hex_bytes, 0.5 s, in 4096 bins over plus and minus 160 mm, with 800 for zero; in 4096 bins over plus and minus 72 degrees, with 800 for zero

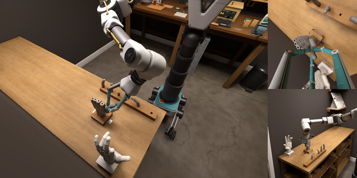R -94 506 322, -57 82 -8, 71 43 -56, 13, tips 0 -11 200, 10 6 198, -14 7 199. Base. Camera 653, 3 76 65, 100 -3 0

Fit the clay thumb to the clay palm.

7C87D07868047F5804FFF80D7AF82687382F83878083E83F800800800
